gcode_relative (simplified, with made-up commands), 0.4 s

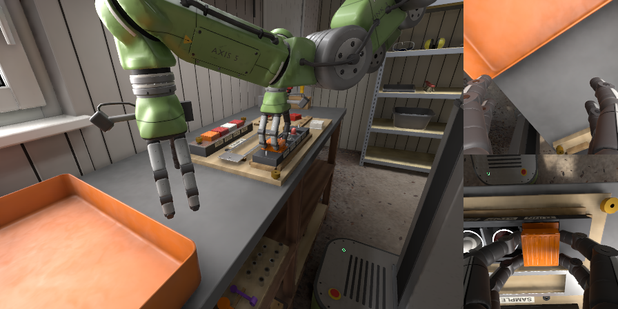R 376 236 923, 0 1 -100, 1 100 1, 44, tips 19 -30 146, 18 30 146, -18 30 146, -18 -30 146. L 413 597 967, 0 0 -100, 83 -56 0, 126, tips 18 74 147, 18 -74 147, -18 -74 147, -18 74 147. Base. Camera 144 801 1152, 52 -75 -40, -83 -55 -6

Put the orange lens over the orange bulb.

T1 G91 G1 X0.1 Y0.1 Z-3.2 A0.0 B0.0 C0.0 S28.7
T1 M100 (thumb) 0.0 -5.4 1.1
T1 M100 (index) 0.0 7.7 1.8
T1 M100 (middle) 0.0 9.0 2.4
T1 M100 (ring) 0.0 -8.5 2.4
